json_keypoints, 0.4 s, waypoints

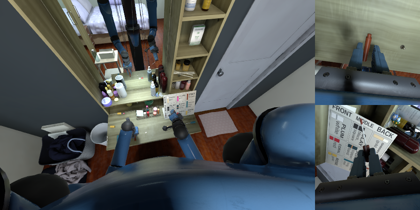R 437 -194 211, 84 -11 -54, 50 56 66, 13. L 384 125 39, 8 0 -100, 1 -100 0, 24. Base. Camera 98 -13 893, 52 -10 -85, -19 -98 0
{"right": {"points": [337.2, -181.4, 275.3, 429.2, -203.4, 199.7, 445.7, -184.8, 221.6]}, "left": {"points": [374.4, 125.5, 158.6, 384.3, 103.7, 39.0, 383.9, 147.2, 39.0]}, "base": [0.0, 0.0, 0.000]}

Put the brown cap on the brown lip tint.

{"right": {"points": [337.3, -181.4, 275.2, 432.6, -199.6, 203.8, 442.5, -188.4, 217.0]}, "left": {"points": [373.1, 124.6, 133.2, 384.3, 103.6, 13.6, 383.9, 147.1, 13.8]}, "base": [-0.2, -0.2, 0.000]}
